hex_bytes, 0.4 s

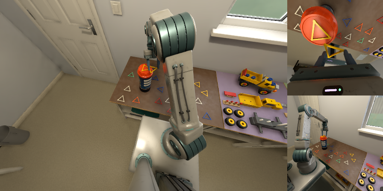R 69 487 493, 10 92 -38, 97 -1 25, 56. Base. Camera 1538, 0 87 49, 100 0 0

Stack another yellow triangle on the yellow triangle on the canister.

A176967797677FB67F940800800800
